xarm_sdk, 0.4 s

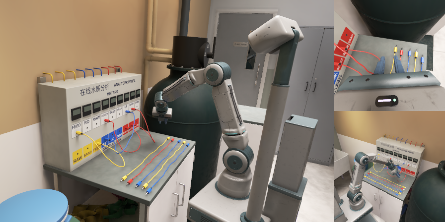R 582 -119 150, 32 -55 -77, -86 -51 0, 25. Base. Camera -225 942 605, 57 -77 -28, -79 -61 7
arm.set_servo_cartesian([581.9, -118.5, 149.7, 179.8, -39.8, -59.3])
arm.set_gripper_position(191)
base.move(0.0, 0.0, 0.0)

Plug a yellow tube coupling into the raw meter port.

arm.set_servo_cartesian([587.4, -177.4, 77.1, 179.5, -40.0, -71.7])
